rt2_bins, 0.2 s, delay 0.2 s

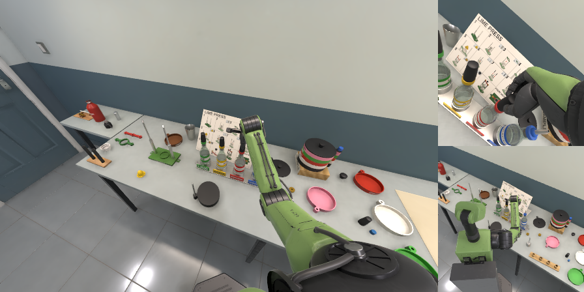R 621 -310 268, 0 0 -100, 88 -48 0, 19, tips 15 30 124, 24 63 125, 6 64 125, -10 43 56. Base. Camera 128 -25 783, 69 -22 -69, -30 -95 0

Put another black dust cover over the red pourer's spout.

0 128 126 142 128 128 124 176 128 124 128 128 132 128 128 132 128 128 128 129 128 128 128
